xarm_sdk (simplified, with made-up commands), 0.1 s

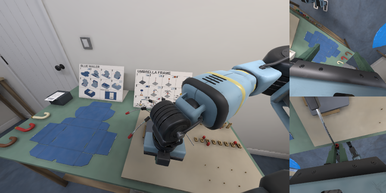R 316 -103 973, -2 0 -100, -38 -93 1, 11. L 371 466 1292, 0 0 -100, 0 100 0, 110. Base. Head -12 36. Camera 188 -19 1354, 79 -17 -59, -21 -98 0
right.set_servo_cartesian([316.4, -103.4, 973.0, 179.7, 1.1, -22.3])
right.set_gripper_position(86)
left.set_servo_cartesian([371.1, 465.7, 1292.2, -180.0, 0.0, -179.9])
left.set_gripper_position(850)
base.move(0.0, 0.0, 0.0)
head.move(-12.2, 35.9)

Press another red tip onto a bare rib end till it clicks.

right.set_servo_cartesian([316.6, -103.9, 972.8, 179.7, 1.1, -22.3])
right.set_gripper_position(44)
left.set_servo_cartesian([371.2, 466.3, 1292.2, -179.9, 0.0, -179.9])
base.move(0.1, 0.1, 0.0)
